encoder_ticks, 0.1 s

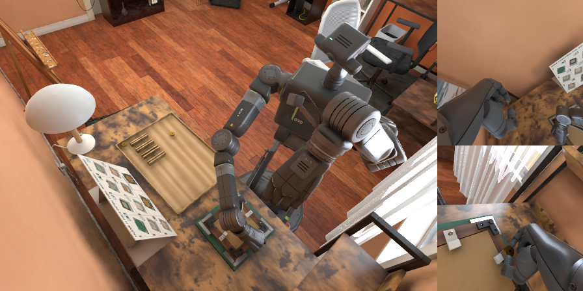R joints 63 6 -70 51 94 -71 -75, 501 44 54, 0 1 -100, -31 95 1, 10, tips 18 28 106, 18 63 108, 7 44 71, -10 40 63, -21 40 57. L joints 121 -1 -56 33 65 -98 18, 581 35 621, 0 0 -100, -97 25 0, 6, tips 17 -32 106, 18 -62 108, 6 -43 74, -10 -41 66, -22 -39 59. Torso joints 320. Base. Camera 893 35 1145, -53 -27 -81, -56 82 8
2765,2114,1251,2624,3117,1241,1198,10,18,28,106,18,63,108,7,44,71,-10,40,63,-21,40,57,3427,2039,1414,2426,2785,930,2254,6,17,-32,106,18,-62,108,6,-43,74,-10,-41,66,-22,-39,59,320,0,0,2048

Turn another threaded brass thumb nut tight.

2744,2165,1243,2734,3056,1329,1392,0,18,33,104,19,57,105,7,44,68,-10,40,61,-20,40,55,3427,2039,1414,2427,2785,929,2254,6,17,-32,107,17,-62,108,6,-43,74,-10,-41,66,-21,-39,59,320,0,0,2048
